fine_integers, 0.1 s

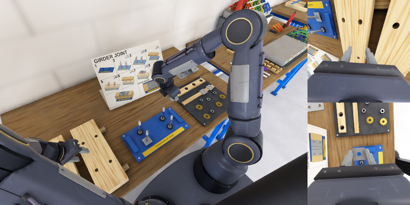R 433 -244 147, 0 -44 -90, -100 -1 0, 39. L 429 252 97, 11 -42 -90, 5 91 -42, 42. Base. Camera 43 192 760, 51 -41 -76, -59 -80 3
43260,-24436,14742,19745,-19621,4581,3875,42897,25226,9675,323,29517,-6564,4191,0,0,0

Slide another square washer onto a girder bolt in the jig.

43081,-17631,14685,19766,-19653,4554,2903,42893,25227,9679,325,29515,-6566,4191,-2,-1,1
